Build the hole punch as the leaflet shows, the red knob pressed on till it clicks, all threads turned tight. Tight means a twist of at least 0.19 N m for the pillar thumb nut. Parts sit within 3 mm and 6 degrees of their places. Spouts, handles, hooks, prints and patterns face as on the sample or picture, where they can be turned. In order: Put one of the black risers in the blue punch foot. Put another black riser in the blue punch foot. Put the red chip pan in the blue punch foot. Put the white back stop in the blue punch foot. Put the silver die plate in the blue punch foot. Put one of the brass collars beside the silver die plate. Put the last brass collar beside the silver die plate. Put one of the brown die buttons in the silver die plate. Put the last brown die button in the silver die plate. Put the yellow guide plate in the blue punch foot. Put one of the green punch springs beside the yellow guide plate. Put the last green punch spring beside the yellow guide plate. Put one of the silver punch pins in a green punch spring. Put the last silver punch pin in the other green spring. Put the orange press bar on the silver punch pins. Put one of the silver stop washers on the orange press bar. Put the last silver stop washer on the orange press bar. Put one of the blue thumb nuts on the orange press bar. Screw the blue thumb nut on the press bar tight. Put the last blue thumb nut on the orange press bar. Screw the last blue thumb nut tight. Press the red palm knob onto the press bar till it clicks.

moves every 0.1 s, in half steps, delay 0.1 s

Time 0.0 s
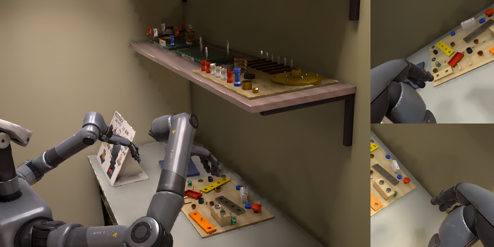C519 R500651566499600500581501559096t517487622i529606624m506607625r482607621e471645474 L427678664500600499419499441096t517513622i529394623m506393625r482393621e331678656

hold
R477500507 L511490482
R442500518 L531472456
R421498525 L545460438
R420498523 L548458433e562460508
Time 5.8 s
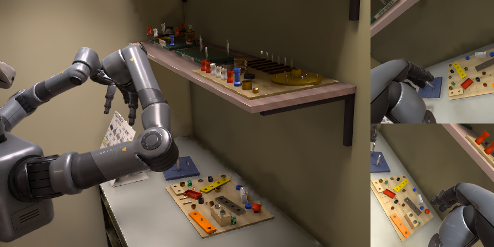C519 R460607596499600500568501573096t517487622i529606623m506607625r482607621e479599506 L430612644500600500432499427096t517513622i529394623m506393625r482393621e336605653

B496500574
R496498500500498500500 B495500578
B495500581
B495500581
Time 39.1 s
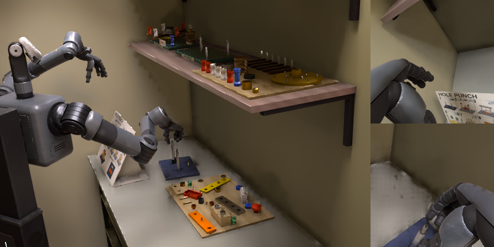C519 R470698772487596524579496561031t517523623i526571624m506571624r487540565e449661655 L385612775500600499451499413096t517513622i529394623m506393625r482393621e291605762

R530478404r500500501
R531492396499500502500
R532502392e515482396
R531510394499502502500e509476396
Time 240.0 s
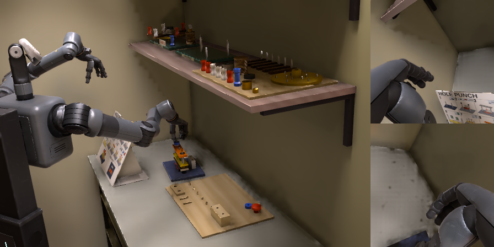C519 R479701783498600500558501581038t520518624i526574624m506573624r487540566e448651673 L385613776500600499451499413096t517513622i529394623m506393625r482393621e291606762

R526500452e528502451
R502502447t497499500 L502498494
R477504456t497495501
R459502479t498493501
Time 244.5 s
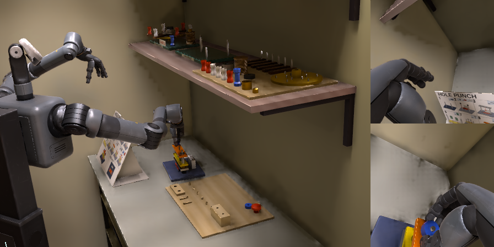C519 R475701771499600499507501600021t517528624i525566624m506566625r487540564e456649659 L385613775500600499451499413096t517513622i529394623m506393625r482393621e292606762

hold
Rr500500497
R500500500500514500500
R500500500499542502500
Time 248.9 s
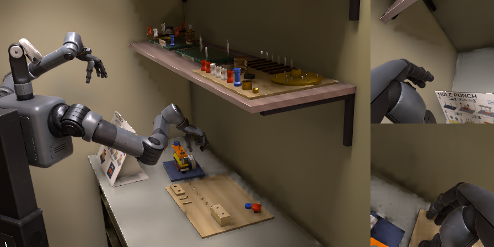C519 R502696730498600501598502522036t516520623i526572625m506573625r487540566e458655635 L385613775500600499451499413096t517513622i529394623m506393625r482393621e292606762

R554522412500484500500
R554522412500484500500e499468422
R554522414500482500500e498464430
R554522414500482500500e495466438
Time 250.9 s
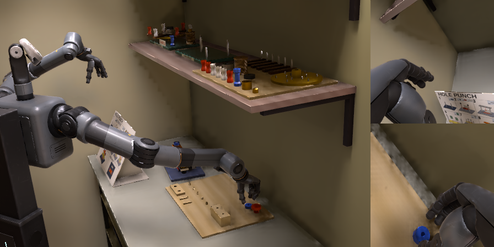C519 R550723654498600501573501568036t517521623i526572625m506573625r487540566e456644606 L385613775500600499451499413096t517513622i529394623m506393625r482393621e292606762

R499508497
R499518497
R500524500
R499528502
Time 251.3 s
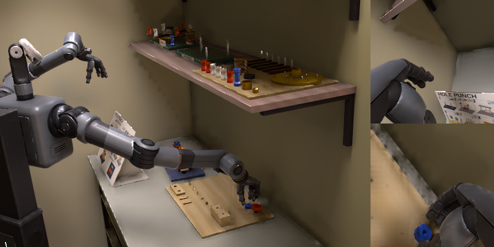C519 R550725654498600501573501568036t517521623i526572625m506573625r487540566e456645606 L385613775500600499451499413096t517513622i529394623m506393625r482393621e292606762

R499524502
R500516500
hold
hold
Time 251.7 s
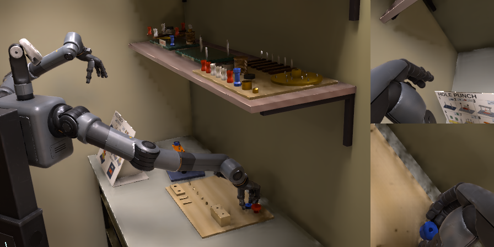C519 R550730654498600501573501568036t517521623i526572625m506573625r487540566e456648609 L385613775500600499451499413096t517513622i529394623m506393625r482393621e292606762

Rm500499500
R501502498
Rt500505500i500495500m500494500
hold
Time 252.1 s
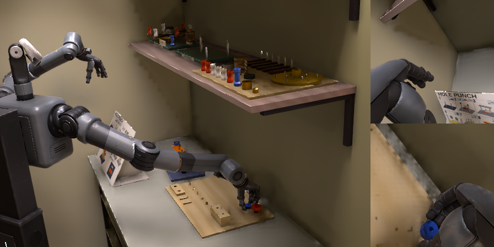C519 R550730654499600501573500568035t517521623i526572625m506573625r487540566e456648609 L385613775500600499451499413096t517513622i529394623m506393625r482393621e292606762

Ri500495500m500494500
Rt500504500i500495500m500494500
Rt500504500i500495500m500494500
Rt500499500i500495500m500497500
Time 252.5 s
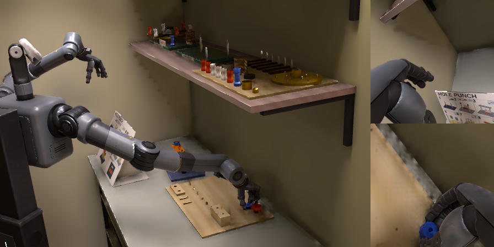C519 R550730654499600501573501568024t517525624i525566625m506566625r487540566e456648609 L385613775500600499451499413096t517513622i529394623m506393625r482393621e292606762

Rt500502499i500499499m500498499
Rt501507498i500498499m500497498r500500499
Rt501512498i500497499m500496498r500500497
Rt501512497i500496499
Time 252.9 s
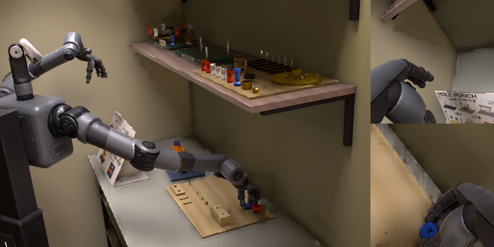C519 R550730654498600501573501568023t517525623i525565624m506565624r487540566e456648609 L385613775500600499451499413096t517513622i529394623m506393625r482393621e292606762

R499494502t501511498m500495499r500500497
R499484502i500495499m500494498r500500497
R499466504
R492450510500498500500r500500497
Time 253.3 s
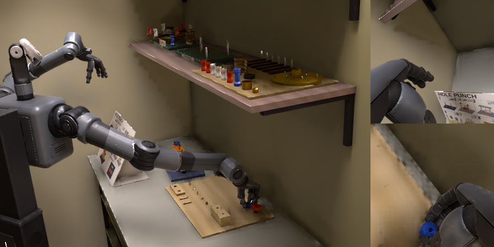C519 R550728654498600500573501568022t517526623i525565625m506565625r487540562e456647608 L385613775500600499451499413096t517513622i529394623m506393625r482393621e292606762

R480442522500492500500e502458468
R464444546500484500500r500501497e502456473
R451452564500478500500e499460476
R443462574502476501500
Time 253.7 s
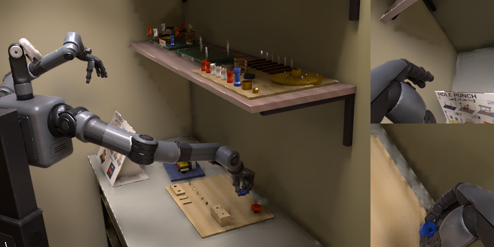C519 R544716661499600500567501574022t517526623i525565625m506565625r487541559e456639602 L385613775500600500451499413096t517513622i529394623m506393625r482393621e292606762

R438470579502476501500r500501499
R438472581500474500500
R438474581499474502500
R438474581501474503500r500501499
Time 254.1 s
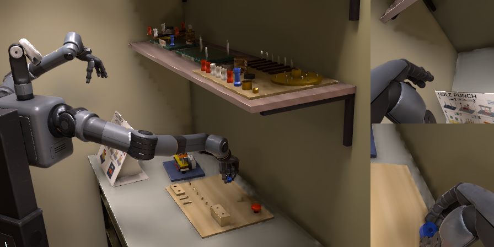C519 R533710676499600500554500584022t517526623i525565625m506565625r487542557e457634599 L385613775500600499451499413096t517513622i529394623m506393625r482393621e292606762

R438474581502474501500
R438474581500474500500
R438472581500474500500
R438472579502474501500
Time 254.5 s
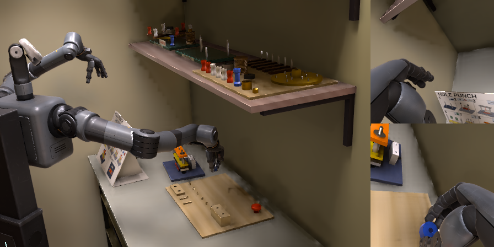C519 R517703696499600500534501594022t517526623i525565625m506565625r486543556e458635603 L385613775500600500451499413096t517513622i529394623m506393625r482393621e292606762

R438474581502474501500
R438474579500474500500
R440472581500474500500
R440474581499476502500
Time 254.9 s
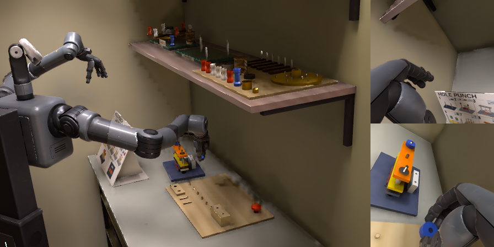C519 R503697714499600500514500599022t517526623i525565625m506565625r486543556e460637610 L385613775500600500451499413096t517513622i529394623m506393625r482393621e292606762

R438474581499474502500
R438476581502474501500
R442484576502476501500
R448496565500478500500
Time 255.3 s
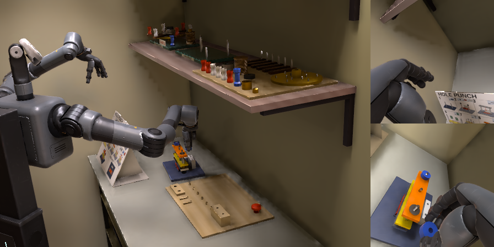C519 R489692732498600500494500600022t517526623i525565625m506565625r486543556e462642623 L385613775500600500451499413096t517513622i529394623m506393625r482393621e292606762

R464508548500484500500e500508543
R479518526500492500500
R492518510
hold
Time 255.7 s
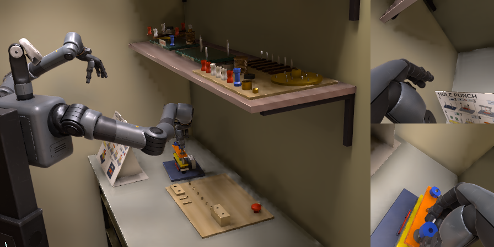C519 R482694741498600499484501599022t517526623i525565625m506565625r486543556e463644633 L385613775500600499451499413096t517513622i529394623m506393625r482393621e292606762

hold
hold
hold
R501506503502500501500
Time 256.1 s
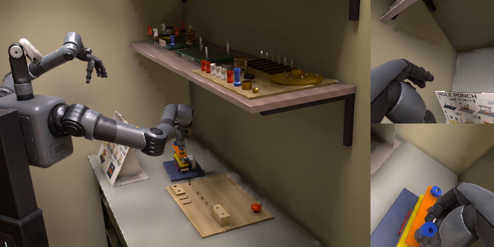C519 R482694741498600499484501599022t517526623i525565625m506565625r486543556e462645633 L385613775500600499451499413096t517513622i529394623m506393625r482393621e292606762

R503512503504500501500
R501512503
R500510500
R500512500
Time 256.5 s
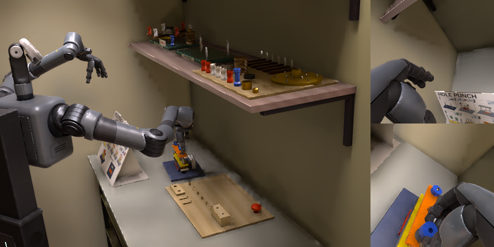C519 R483697742498600501484499599022t517526623i525565625m506565625r486543556e462646633 L385613775500600499451499413096t517513622i529394623m506393625r482393621e292606762

R500514500
R500512500
R500510500
R498506499
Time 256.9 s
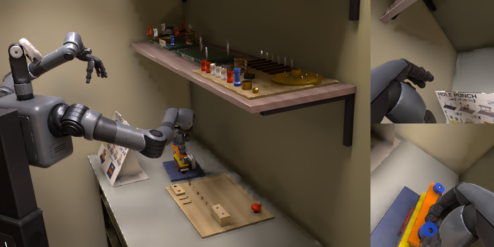C519 R483699742498600501484499599022t517526623i525565625m506565625r486543556e461647634 L385613775500600499451499413096t517513622i529394623m506393625r482393621e292606762

hold
hold
R501504498500536500500
R501504498500570500500
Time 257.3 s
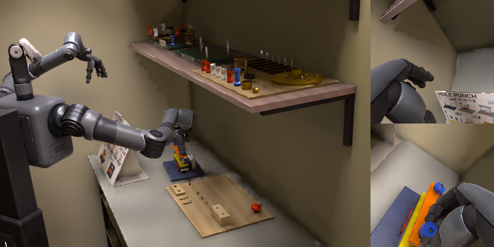C519 R483700742498600501488499599022t517526623i525564625m506564625r486543556e461647634 L385613775500600499451499413096t517513622i529394623m506393625r482393621e292606762

R501502498500582500500
R500502500500584500500t500510498
R500504500500586500500
R500502500501580498500 L502500501
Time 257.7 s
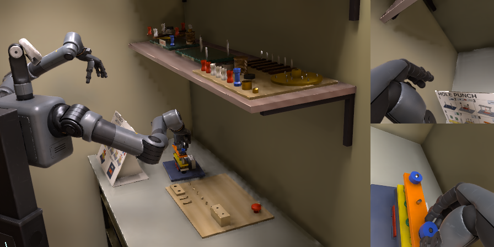C519 R483700742498600501540500592022t517527623i525565625m506565625r486543556e459651630 L385613775500600499451499413096t517513622i529394623m506393625r482393621e292606762

R501502498501550498500
hold
R501502498
hold
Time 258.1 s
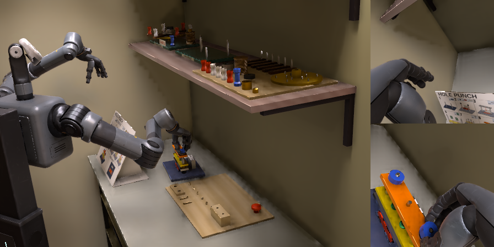C519 R483700742499600502572499570022t516527623i525565625m506565625r486543556e456657633 L385613775500600499451499413096t517513622i529394623m506393625r482393621e292606762

Rt501507499i500496499m500496499
Rt500502500i500499500m500499500
Rt500499500i500501500m500501500
Rt500499500i500501500m500501500
Rt500498500i500502500m500502500
Rt500498500i500502500m500502500
R500500500t500494500i501507500m500507500r500499502
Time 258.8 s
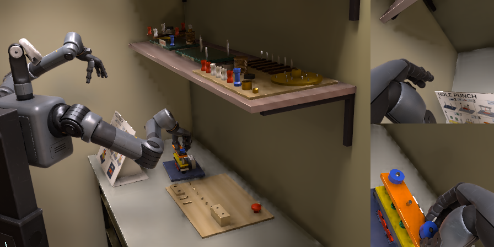C519 R483700742499600502572499570025t516525624i525567625m506567625r486543556e456657633 L385613775500600499451499413096t517513622i529394623m506393625r482393621e292606762

Rt501495500i501508500r500499505
Rt501497500i501506500r500499505
Ri500502500r500499505
Rr500499505
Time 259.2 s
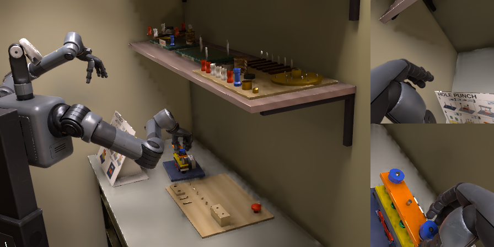C519 R483700742499600502572499570037t516520624i526574625m506573625r487541561e456657633 L385613775500600499451499413096t517513622i529394623m506393625r482393621e292606762

Ri500499500r500499505
R499500502 L497500501
hold
hold
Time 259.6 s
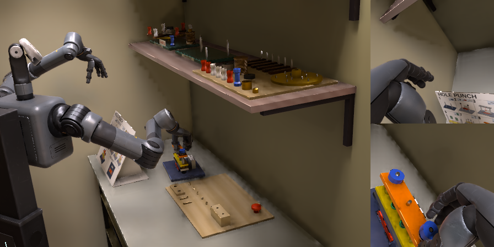C519 R483700742499600502572499570037t517520624i526574625m506574625r487540566e456657633 L385613775500600499451499413096t517513622i529394623m506393625r482393621e292606762

R500500526499500502500 L501500498
R506502550497500503500
R522502552 L499500502
R541502538
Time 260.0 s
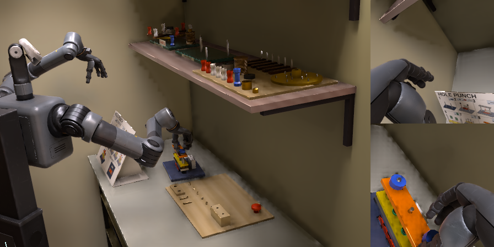C519 R483700747498600501572501570040t517517624i526574625m506574625r487540567e456658639 L385613775500600500451500413096t517513622i529394623m506393625r482393621e292606762

R552502499t499505500 L502500501
R547500463
R519500443t497501500 L505498493
R482502443
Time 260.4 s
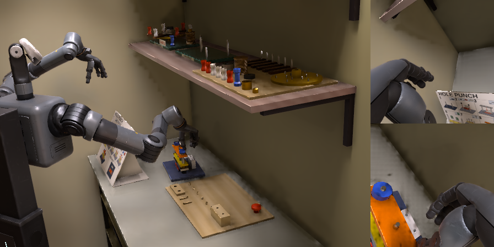C519 R492700750498600500572501570033t519524624i526574625m506574625r487540567e457656643 L385613776500600499451499413096t517513622i529394623m506393625r482393621e291606762

R454504469500500500500t498494500
R446502500t499493500
R458502529t501494500 L493500506
R480500544 L496502505
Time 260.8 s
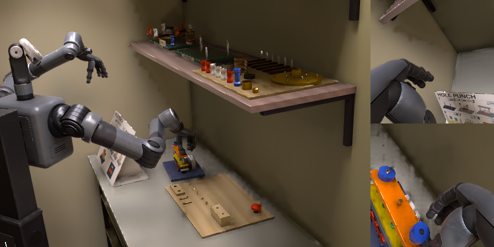C519 R486700742498600501572501569037t514520623i526574625m506574625r487540567e456657635 L386613774500600500451500413096t517513622i529394623m506393625r482393621e292606762

R506500543t503500500
R525500536t503504500
R541500516t502506500
R550500494t500506500
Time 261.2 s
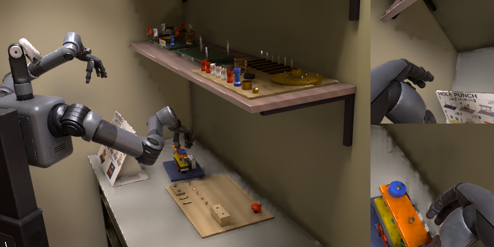C519 R485700751498600500572501570042t517515624i526574625m506574625r487540567e455658644 L385613775500600499451499413096t517513622i529394623m506393625r482393621e291606762

R539500468t498505500 L503498497
R518502449t497502500
R490502449t497498500
R468502461t497494501e502500458
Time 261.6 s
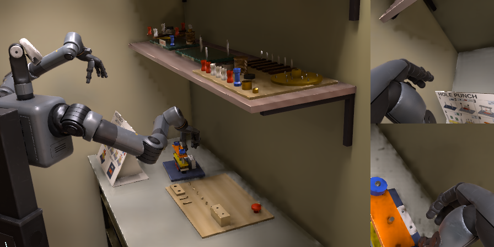C519 R493700747498600500572501570031t519526623i526574625m506574625r487540567e456656640 L385613776500600499451499413096t517513622i529394623m506393625r482393621e292606762

R456502487t499493501e500502478
R454502508t500493501
R465502529 L496502505
R484500541t502498500
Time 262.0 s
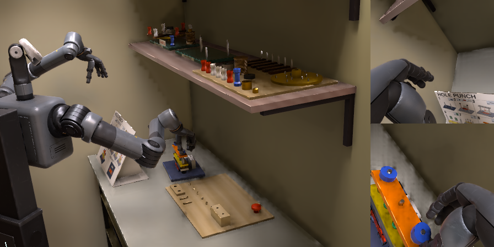C519 R487701742498600500572501569037t514520624i526574625m506574625r487540567e456657635 L386613775500600500451499413096t517513622i529394623m506393625r482393621e292606762

R505500543t503501500
R525500536t503504499
R541500516t501506499
R550500494t500506499
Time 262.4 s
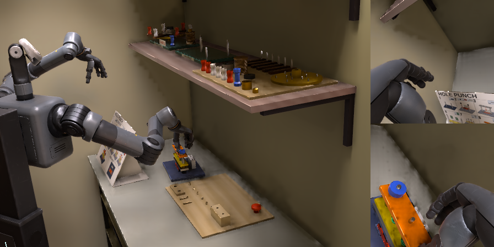C519 R485701752498600500572501570042t518515624i526574625m506574625r487540567e455658644 L385613775500600499451499413096t517513622i529394623m506393625r482393621e292606762

R539500468t498505500 L503498497
R516502448t497502500
R490502449t497499500
R467502463t497495501
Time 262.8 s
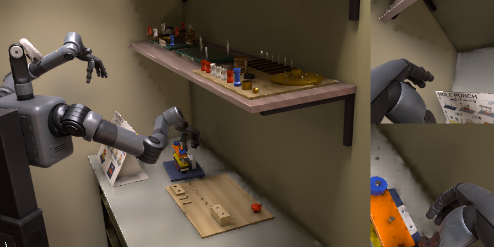C519 R493701747498600500572501570031t518526623i526574625m506574625r487540567e457656640 L385613776500600499451499413096t517513622i529394623m506393625r482393621e292606762

R456502487t499494501
R456502508t500494501
R465502529t502495501 L496502505
R482500540t503498500e498500538
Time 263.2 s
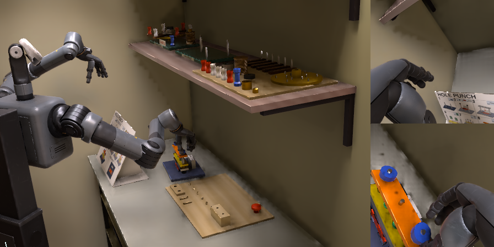C519 R486701742498600500572501569038t514519624i526574625m506574625r487540567e456658635 L386613775500600500451499413096t517513622i529394623m506393625r482393621e292606762

R505500543t504501500e501494541
R524500537t503504500
R540500518t501506499
R550500494t500506499
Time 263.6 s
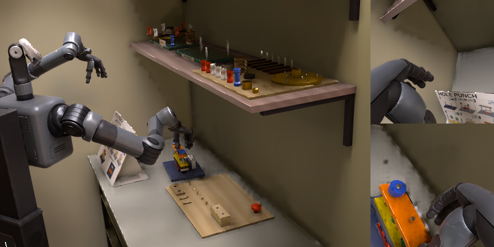C519 R485701751498600500572501570042t518515624i526574625m506574625r487540567e455658644 L385613775500600499451499413096t517513622i529394623m506393625r482393621e292606762

R539500468t498505499 L501498496
R516500448 L502498494
R490502451t497499500 L502498494
R467504463t498496501
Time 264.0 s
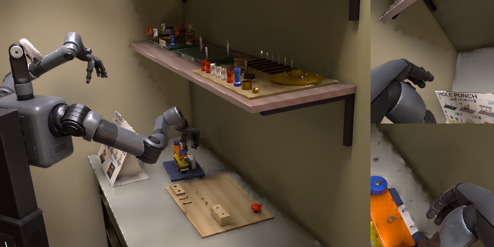C519 R493701747498600500572501570032t518525622i526574625m506574625r487540567e457656640 L385613776500600499451499413096t517513622i529394623m506393625r482393621e292606762

R456502487t499494501 L497500501
R454500508t500494501
R462500530t502495501 L494502504
R480500544
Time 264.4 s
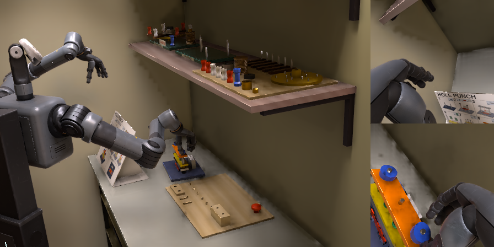C519 R486701742498600500572501569038t514519623i526574625m506574625r487540567e456658635 L386613775500600500451499413096t517513622i529394623m506393625r482393621e292606762

R502500548t503501500 L499500502
R524500544t502504500
R545500522t501504500
R554502494t500503500 L503500499
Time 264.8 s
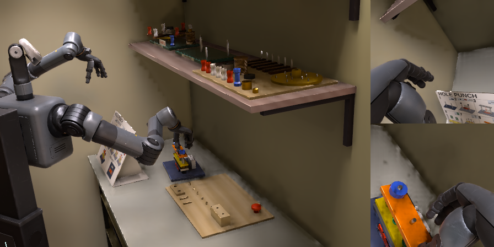C519 R485701752498600500572501570040t517517624i526574625m506574625r487540567e455658645 L385613775500600499451499413096t517513622i529394623m506393625r482393621e292606762

R538500464e513486468
R511500444 L501498496
R484498448
R465500464t499496500
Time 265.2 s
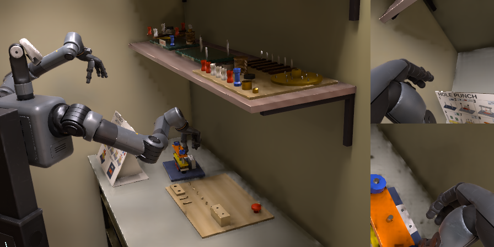C519 R493701747498600500572501570034t518524623i526574625m506574625r487540567e457656640 L385613775500600499451499413096t517513622i529394623m506393625r482393621e292606762

R457500489t500495500
R456500508 L497500503
R469500513t501497500 L496500505
Rt502499500 L497500503
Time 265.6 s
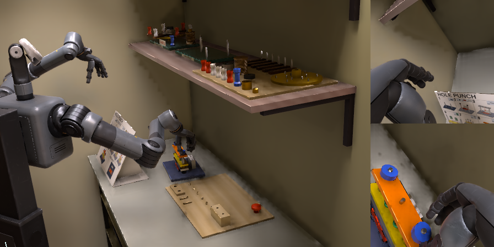C519 R487702742498600500572501569038t515520623i526574625m506574625r487540567e456657634 L386613775500600500451499413096t517513622i529394623m506393625r482393621e292606762

Rt501501500
Rt501502500
R501500496 L501500496
Rt500503500
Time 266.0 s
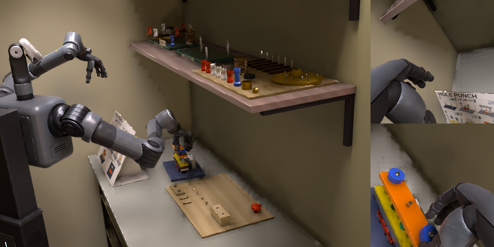C519 R484702743498600500572501570039t517518623i526574625m506574625r487540567e456658635 L385613775500600499451499413096t517513622i529394623m506393625r482393621e292606762

R498500499500484500500
R494500498500454500500
R494498493500432500500
R495498491500426500500
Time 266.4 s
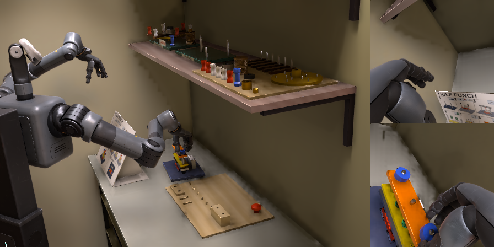C519 R483702743498600500560501580037t517520623i526574625m506574625r487540567e457656633 L385613775500600499451499413096t517513622i529394623m506393625r482393621e292606762

R496498494502444501500t500499500
R498498499502474501500
L499500502
R499498502 L499500502
